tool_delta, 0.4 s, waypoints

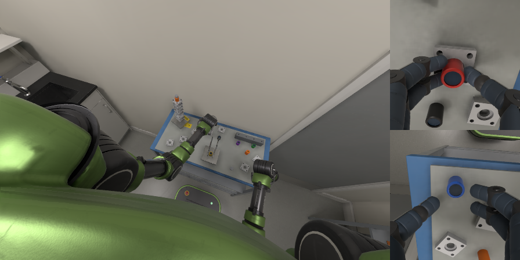R 387 835 129, 0 100 0, -98 0 18, 35, tips 0 -27 145, 12 26 146, -12 25 147. L 112 871 486, 0 100 0, 40 0 92, 17, tips 0 17 145, 12 -17 146, -12 -17 146. Base. Camera 910, 0 87 49, 100 0 0

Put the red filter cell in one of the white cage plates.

R500500500500500500501t500500500i500500500m500500500 L500500501500500500509t500505500i500495500m500495500 B500500500
